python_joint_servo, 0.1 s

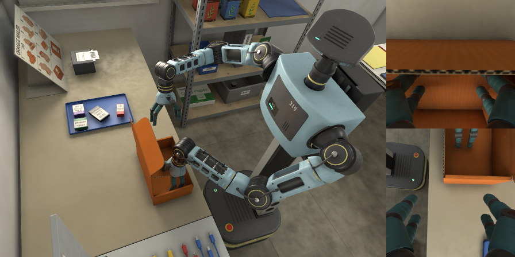R joints 29 56 -32 101 80 -85 20, 460 -257 880, 4 38 -92, 99 11 9, 101, tips 18 -59 131, 19 59 131, -19 59 131, -19 -59 131. L joints 38 -1 -54 70 22 -89 -34, 488 -17 769, 16 1 -99, -9 100 0, 86, tips 18 52 131, 19 -51 131, -19 -52 131, -19 52 131. Torso joints 706. Base. Camera 677 474 1794, -28 -56 -78, -95 29 13
right.servo_j([0.501, 0.979, -0.555, 1.763, 1.401, -1.476, 0.343])
right.gripper.move(0.101)
right.move_thumb(0.018, -0.059, 0.131)
right.move_index(0.019, 0.059, 0.131)
right.move_middle(-0.019, 0.059, 0.131)
right.move_ring(-0.019, -0.059, 0.131)
left.servo_j([0.656, -0.017, -0.951, 1.226, 0.383, -1.553, -0.599])
left.gripper.move(0.086)
left.move_thumb(0.018, 0.052, 0.131)
left.move_index(0.019, -0.051, 0.131)
left.move_middle(-0.019, -0.052, 0.131)
left.move_ring(-0.019, 0.052, 0.131)
torso.move(0.706)
base.move(0.000, 0.000, 0.000)

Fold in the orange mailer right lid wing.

right.servo_j([0.612, 0.857, -0.561, 1.502, 1.442, -1.516, 0.282])
right.move_thumb(0.018, -0.060, 0.131)
right.move_index(0.019, 0.058, 0.131)
left.servo_j([0.647, -0.019, -0.965, 1.202, 0.368, -1.522, -0.597])
left.gripper.move(0.088)
left.move_thumb(0.019, 0.050, 0.132)
left.move_index(0.019, -0.054, 0.132)
torso.move(0.705)
